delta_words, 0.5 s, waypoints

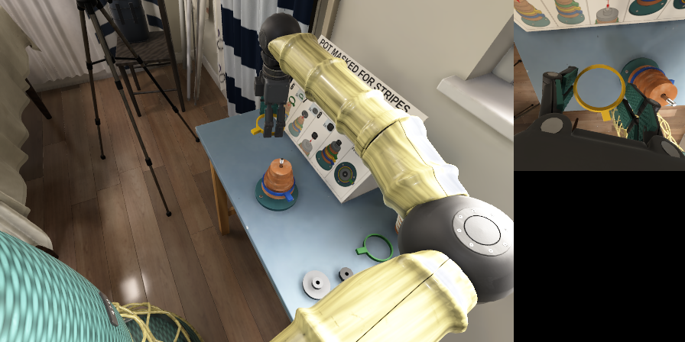R 58 499 574, 0 100 0, 10 0 -100, 78. Camera 1413, 3 78 63, 100 -4 0

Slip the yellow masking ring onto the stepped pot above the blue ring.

R right 12 up 26 near 64 ccw 45 close 10
